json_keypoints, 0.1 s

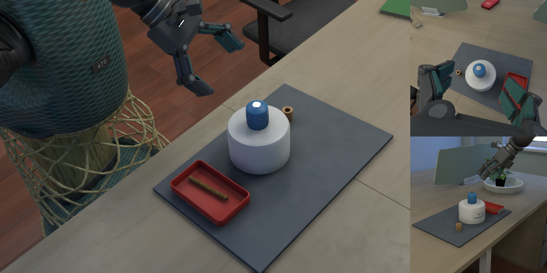R 601 -24 233, 60 23 -77, 0 -96 -29, 100. Camera 1058 -590 774, -49 52 -70, 80 58 -12
{"arm": {"points": [529.1, -52.1, 324.9, 601.0, 33.3, 250.5, 601.0, -81.4, 215.5]}}

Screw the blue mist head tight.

{"done": true}
